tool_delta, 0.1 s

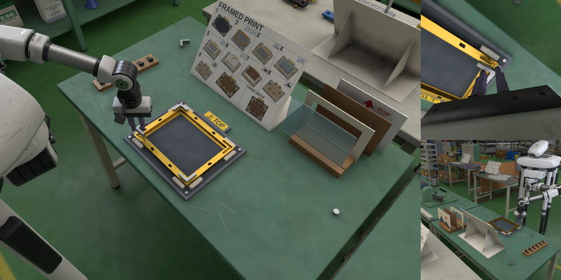R -231 866 712, 1 100 0, -100 1 0, 19. Base. Camera 931, 1 80 61, 100 -1 0

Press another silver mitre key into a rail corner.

R503501505500500503481
